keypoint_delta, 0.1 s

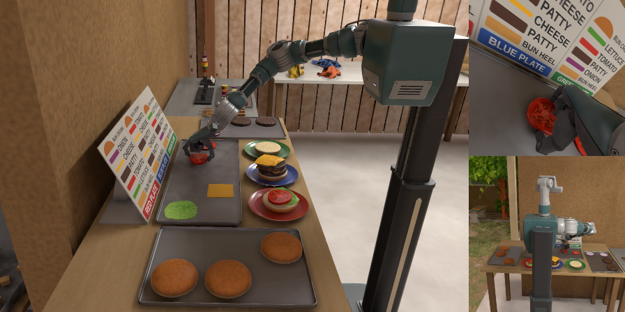R -124 628 1278, 0 100 0, -97 0 25, 40, tips 15 9 116, 15 84 114, 6 44 73, -10 40 65, -21 40 59. Base. Camera 639, 1 43 90, 100 -2 0

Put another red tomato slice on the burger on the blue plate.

R500507500480500506521500496t501512497i502488497m500500497r500500498l501500498 B500500500
